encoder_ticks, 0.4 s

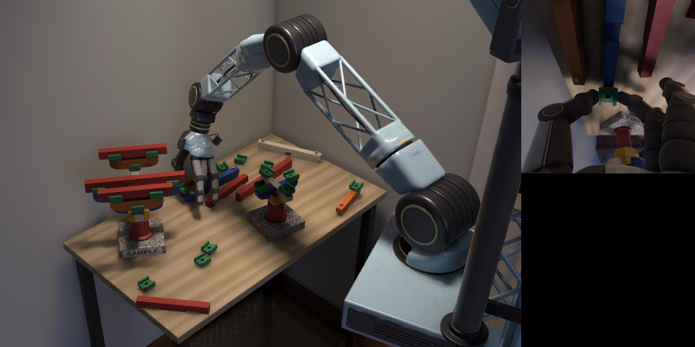R joints 21 57 -2 77 27 52 159, 828 -211 58, 8 33 -94, -95 32 3, 26, tips 0 -26 175, 30 95 176, 0 23 177, -30 96 176. Torso joints 470. Camera -102 1186 1226, 36 -74 -56, -89 -45 1
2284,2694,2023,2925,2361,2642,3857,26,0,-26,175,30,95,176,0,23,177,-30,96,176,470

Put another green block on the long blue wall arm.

2285,2703,2023,2924,2362,2636,3854,11,0,-6,167,30,95,176,0,-6,164,-30,95,176,469
